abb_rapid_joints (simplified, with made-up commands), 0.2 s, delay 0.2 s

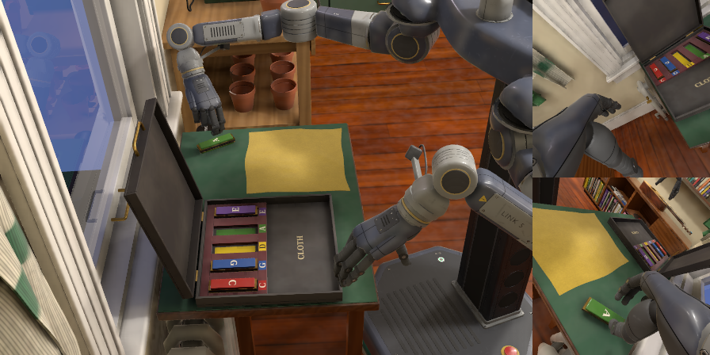R joints 47 85 -86 30 118 -102 -110, 536 -398 70, 0 0 -100, -12 99 0, 32, tips 15 23 124, 24 70 125, 6 70 125, -10 41 66, -21 39 59. L joints 79 79 -59 118 79 -89 23, 420 294 205, 0 0 -100, -98 18 0, 96, tips 15 12 123, 21 -106 124, 4 -106 125, -13 -107 122, -28 -104 102. Torso joints 437. Base. Camera 796 981 1092, -21 -73 -66, -94 32 -6
T_ROB_R: MoveAbsJ [47.0,84.7,-86.0,30.4,118.2,-101.6,-110.5], v10, fine, tool0;
T_ROB_R: g_MoveTo 32.0;
T_ROB_R: Set_thumb [15.2,22.9,124.0];
T_ROB_R: Set_index [23.9,69.9,125.1];
T_ROB_R: Set_middle [6.0,70.0,125.0];
T_ROB_R: Set_ring [-9.7,40.5,65.8];
T_ROB_R: Set_little [-21.4,39.1,59.3];
T_ROB_L: MoveAbsJ [78.9,79.2,-58.8,118.2,78.8,-88.5,22.9], v10, fine, tool0;
T_ROB_L: g_MoveTo 96.0;
T_ROB_L: Set_thumb [15.1,12.0,123.1];
T_ROB_L: Set_index [21.1,-105.7,124.2];
T_ROB_L: Set_middle [4.0,-106.2,125.3];
T_ROB_L: Set_ring [-12.5,-106.9,121.5];
T_ROB_L: Set_little [-28.1,-104.4,102.2];
Set_torso [436.6];
Set_base [0.0,0.0,0.0];

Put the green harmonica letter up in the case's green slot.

T_ROB_R: MoveAbsJ [45.7,80.5,-86.0,27.8,115.6,-99.0,-113.6], v100, fine, tool0;
T_ROB_R: g_MoveTo 37.2;
T_ROB_R: Set_thumb [15.3,20.4,124.8];
T_ROB_R: Set_index [23.9,72.4,125.9];
T_ROB_R: Set_middle [6.0,73.3,125.8];
T_ROB_R: Set_ring [-9.7,39.9,65.3];
T_ROB_R: Set_little [-20.9,39.1,58.8];
Set_base [-0.1,-0.2,0.0];
